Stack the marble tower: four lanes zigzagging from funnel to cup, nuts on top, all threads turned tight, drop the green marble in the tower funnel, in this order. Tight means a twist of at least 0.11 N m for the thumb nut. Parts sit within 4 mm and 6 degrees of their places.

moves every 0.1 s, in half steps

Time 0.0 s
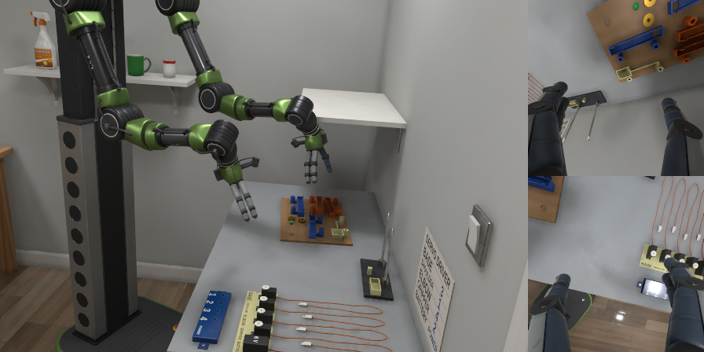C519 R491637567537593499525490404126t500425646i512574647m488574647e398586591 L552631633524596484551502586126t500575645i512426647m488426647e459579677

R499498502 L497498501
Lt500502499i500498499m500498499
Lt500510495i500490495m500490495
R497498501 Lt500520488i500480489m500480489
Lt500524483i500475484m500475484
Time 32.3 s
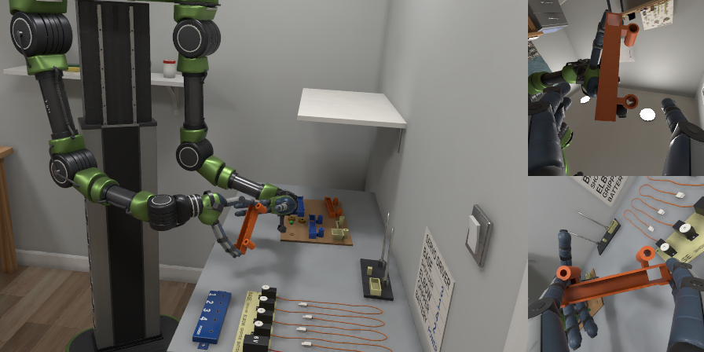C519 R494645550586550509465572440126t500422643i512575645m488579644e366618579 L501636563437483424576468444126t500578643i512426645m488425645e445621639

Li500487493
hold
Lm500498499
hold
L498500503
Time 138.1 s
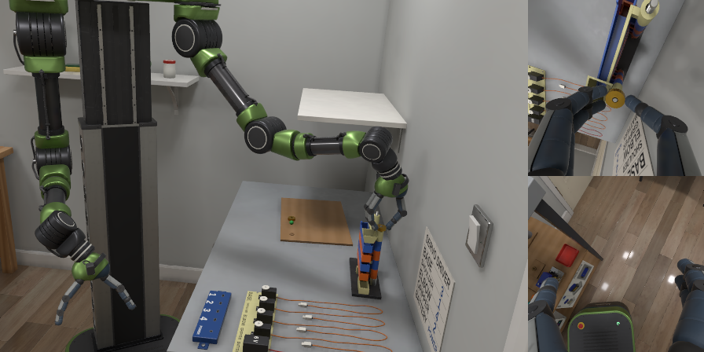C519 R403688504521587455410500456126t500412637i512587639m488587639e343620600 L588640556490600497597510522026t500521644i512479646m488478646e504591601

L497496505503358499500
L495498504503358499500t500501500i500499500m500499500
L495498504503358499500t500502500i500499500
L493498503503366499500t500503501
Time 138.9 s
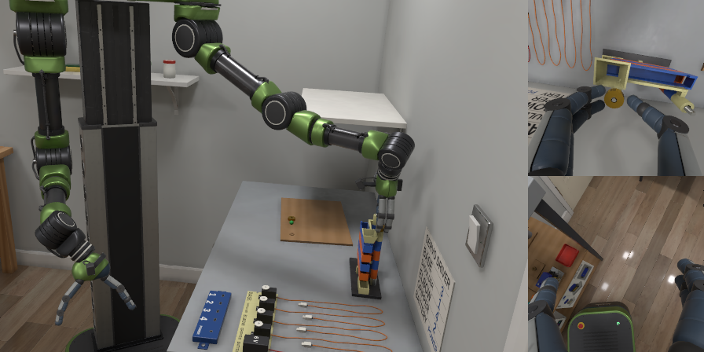C519 R403689504521587455410500456126t500412637i512587639m488587639e343620600 L588640556500600492506508599030t500524645i512477647m488477646e516570592

hold
hold
hold
L497498501
hold
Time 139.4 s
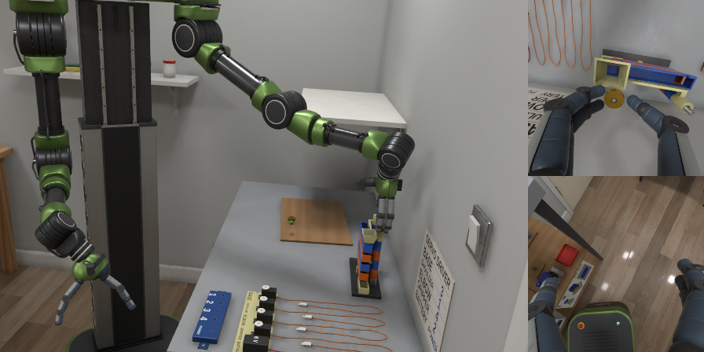C519 R403689504521587455410500456126t500412637i512587639m488587639e343620600 L588640556499600492506508599031t500524645i512477646m488476647e516570591

L497498501
hold
L496498502
hold
hold
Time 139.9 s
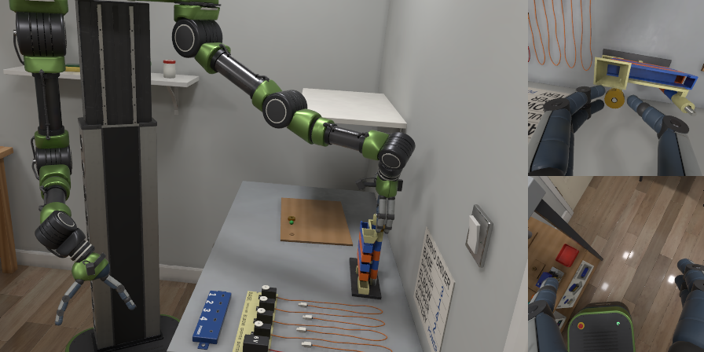C519 R403688504521587455410500456126t500412637i512587639m488587639e343620600 L588640556499600492506508599031t500524645i512477646m488476647e516569591

L495498504500504500500t500492500i500508500m500509499
L495498504500506500500t500488500i500511500m500513499
L495498504500506500500i500511500m500512500
L495496504500512500500t500498499i500502499m500502499
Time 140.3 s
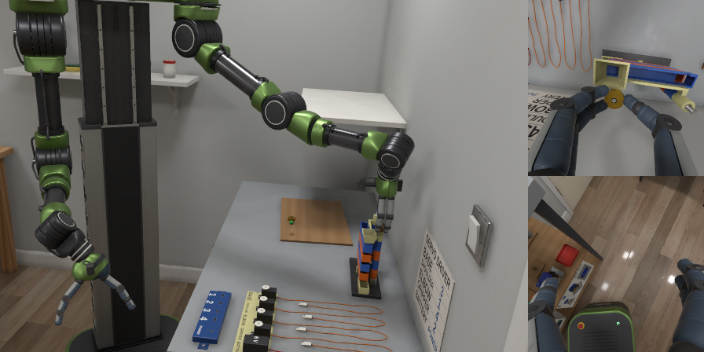C519 R403688504521587455410500456126t500412637i512587639m488587639e343620600 L588640556499600492509508599019t500518647i512482648m488482648e515570591

L498498503500544500500t500492495i500506496m500507496
L499500502498580499500t500485491i500512494m500512493
L499498502498606499500t500484492m500513494
L499496502498616499500t500483493i500514495m500515495
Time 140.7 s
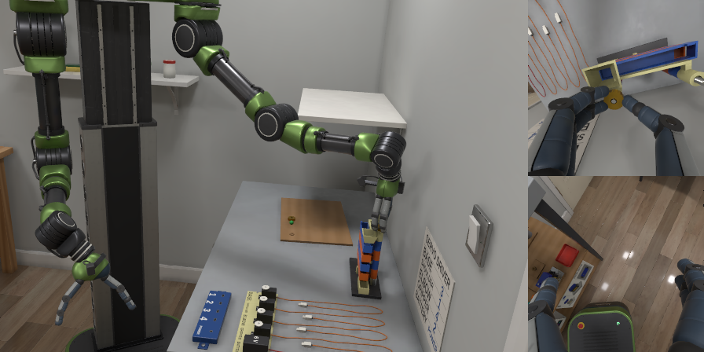C519 R403688504521587455410500456126t500412637i512587639m488587639e343620600 L588641556495600492554509584017t500516644i512482646m488483646e511580594

L497494501501618498500
L498496499499618497500t500484494
L498496499499618497500
L498496499498618499500
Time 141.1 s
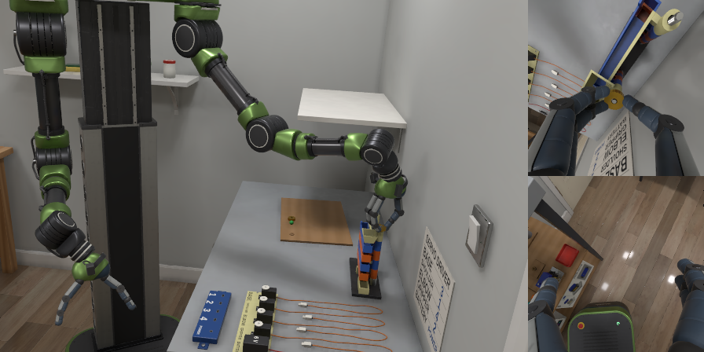C519 R403689504521587455410500456126t500412637i512587639m488587639e343620600 L588641556491600498596509527017t500517644i512483646m488483646e504590600

L496496499498618499500
L496496499498610499500
L497496501497578498500
L497496501
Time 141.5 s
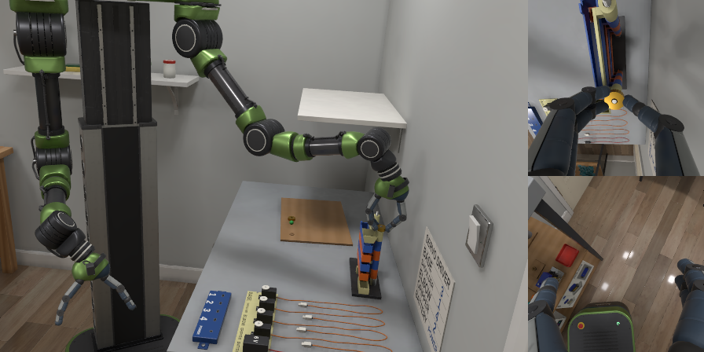C519 R403689504521587455410500456126t500412637i512587639m488587639e343620600 L588641555492600503595508469017t500517644i512484646m488484646e502594604

L496496502498512499500
hold
hold
L496496502499496502500t500487495i500509497m500510496
L496496502499492502500t500496499i500503499m500504499
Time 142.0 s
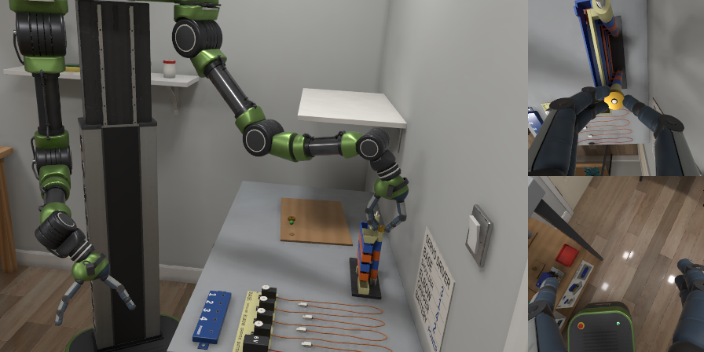C519 R403689504521587455410500456126t500412637i512587639m488587639e343620600 L588641555493600502594508467017t500517644i512484646m488484646e502595605

L496496502500486500500t500501500i500499500m500499500
L496496502500476500500t500502500i500498500m500498500
L496496502500448500500t500503500i500497500m500497500
L497494505499416502500t500503500i500496500m500497500
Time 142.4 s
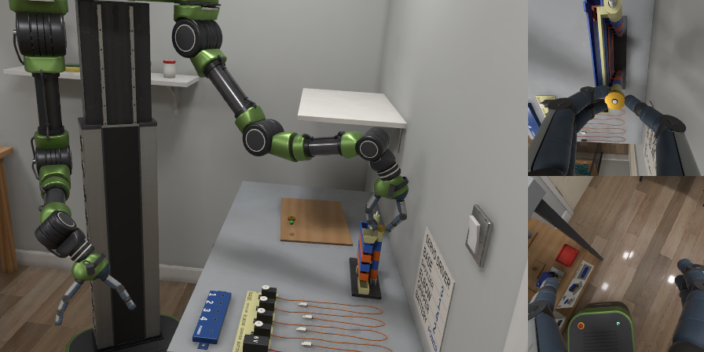C519 R403688504521587455410500456126t500412637i512587639m488587639e343620600 L588640556492600501598508481023t500521645i512481646m488481646e502594604

L497494505500396500500m500497500
L498494503502388501500i500498500
L496496502503386499500t500501500i500499500m500498500
L496494502503386499500i500499500
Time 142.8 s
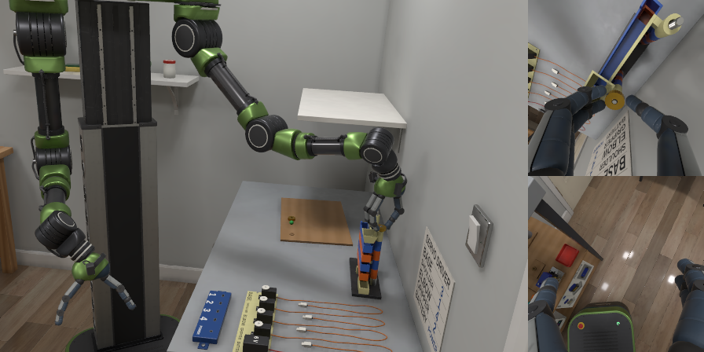C519 R403688504521587455410500456126t500412637i512587639m488587639e343620600 L588640556492600496592509537027t500523645i512478646m488478647e505589599

L495498504501386498500t500501500m500499500
L495498504500386500500t500501500i500499500m500499500
L493500503502386501500
L495498504502392501500t500501500i500499500
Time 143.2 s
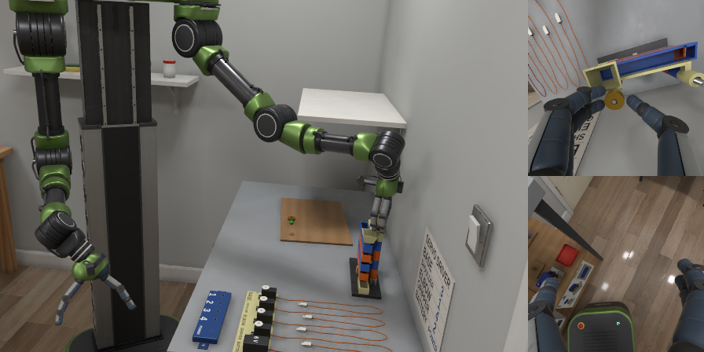C519 R403688504521587455410500456126t500412637i512587639m488587639e343620600 L587640556497600491539509592030t500524645i512478646m488477647e511579594

L495496504503426499500
L495496504503462499500
L496496502500488500500
hold
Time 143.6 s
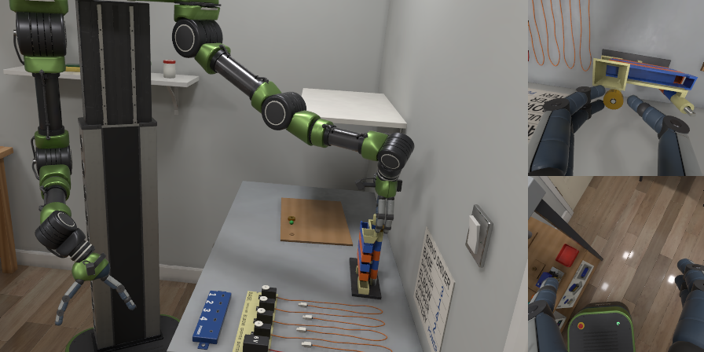C519 R403689504521587455410500456126t500412637i512587639m488587639e343620600 L587641556500600492506508599031t500524645i512477646m488477647e515570592

hold
L496496502500504500500t500497500i500503500m500504500
L497496501500506500500t500489500i500511500m500512500
L497496501500508500500
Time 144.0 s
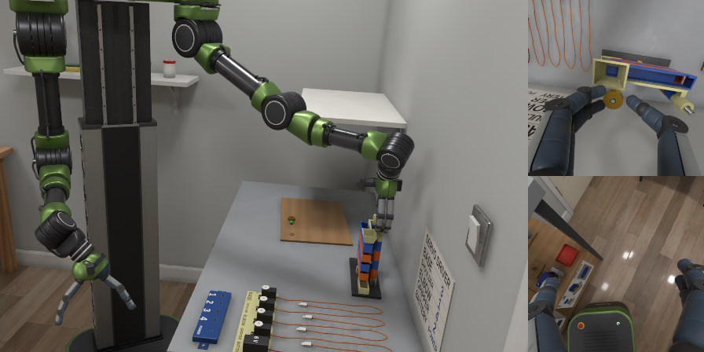C519 R403688504521587455410500456126t500412637i512587639m488587639e343620600 L587640556499600492508508599025t500521645i512479646m488480647e515570592

L497496501500514500500t500499500i500499500m500501499
L499498502498544499500t500496497i500502498m500504497
L499498502498580499500t500489494i500508496m500509495
L499498502498606499500t500484492i500513495m500513495
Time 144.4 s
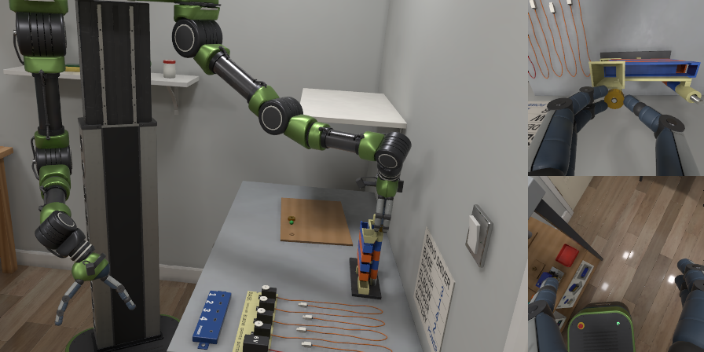C519 R403689504521587455410500456126t500412637i512587639m488587639e343620600 L588640556497600492531509595019t500518644i512481646m488482646e512576593

L499496502501616498500t500488495i500511496m500510496
L498496499501618498500t500488495i500511496m500511496
L498494499499618497500t500488495i500512496
L498494499499618497500t500485494i500513495m500513495
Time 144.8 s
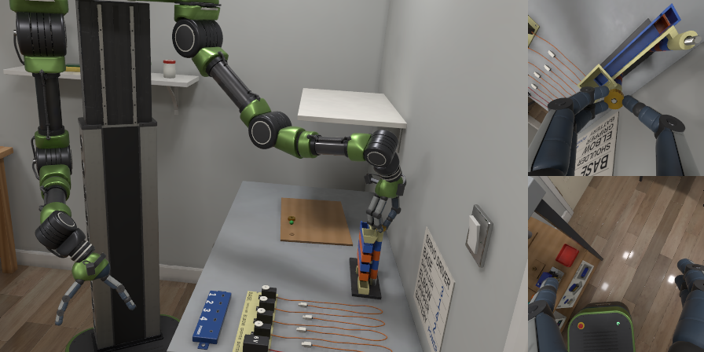C519 R403689504521587455410500456126t500412637i512587639m488587639e343620600 L588641556492600496585509551018t500517644i512482646m488483646e506588598

L498496499498618499500m500513496
L497496498498618499500
L497494498498610499500
L497494501497578498500
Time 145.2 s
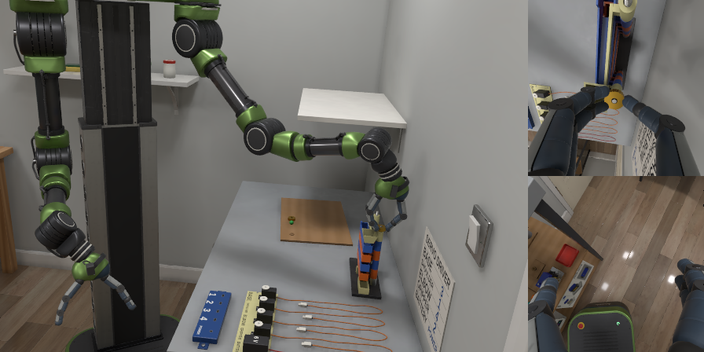C519 R403688504521587455410500456126t500412637i512587639m488587639e343620600 L588641555491600501599509491017t500517644i512483645m488484646e503593603

hold
hold
hold
hold
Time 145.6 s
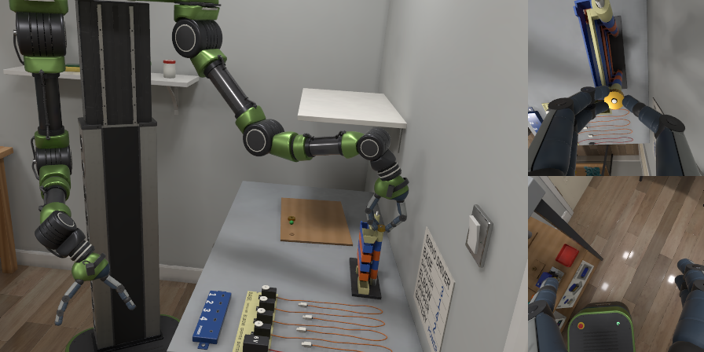C519 R403689504521587455410500456126t500412637i512587639m488587639e343620600 L588641555492600502594508466017t500517644i512483645m488483646e502594605

L496496502500496500500t500489496i500509497m500509497
L496496502500492500500t500496499i500503499m500503499
L496496502500486500500t500501500i500499500m500499500
L496496502500476500500t500502500i500498500m500498500
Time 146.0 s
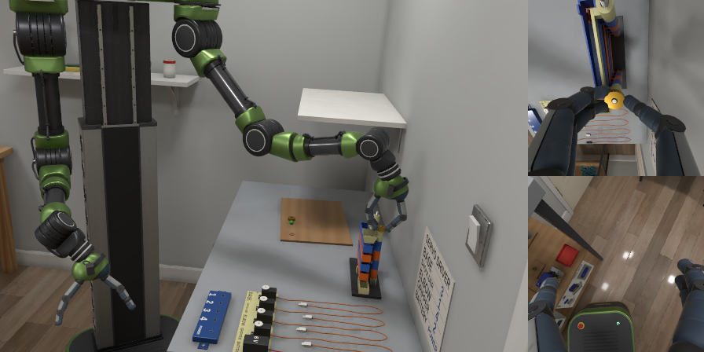C519 R403688504521587455410500456126t500412637i512587639m488587639e343620600 L588640555492600502595508471020t500519644i512482646m488482646e502594604

L498494503500448500500t500503500i500497500m500497500
L497494505500418500500
L498494503500396500500
L498494503500388500500
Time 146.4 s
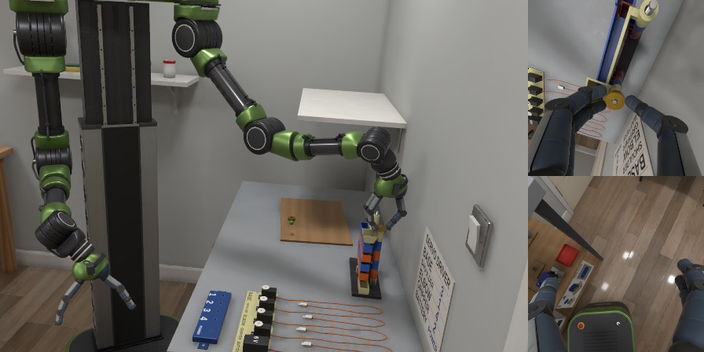C519 R403688504522587455410500456126t500412637i512587639m488587639e343620600 L588640556492600498598509520025t500522644i512479646m488479646e503592602

L496494502500386500500t500499500
L496494502501386498500
L495498504503386499500t500499500m500499500
L495498504502386501500t500501500i500499500m500498500
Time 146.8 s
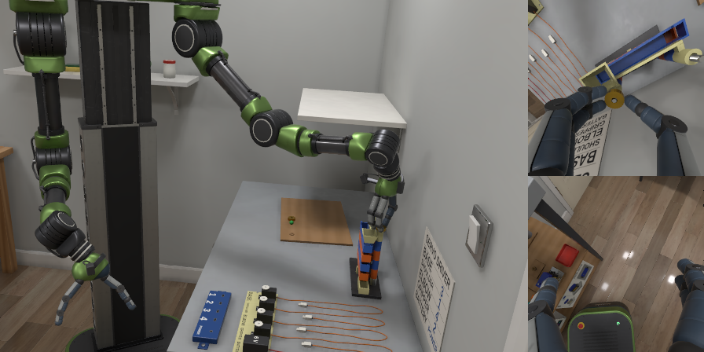C519 R403689504521587455410500456126t500412637i512587639m488587639e343620600 L588640556495600493562509578025t500521644i512479646m488479646e507585596

L495500504502386501500t500502500
L495498504502392501500
L495498504503424499500t500502501i500499501m500499500
Lt500502501i500499501
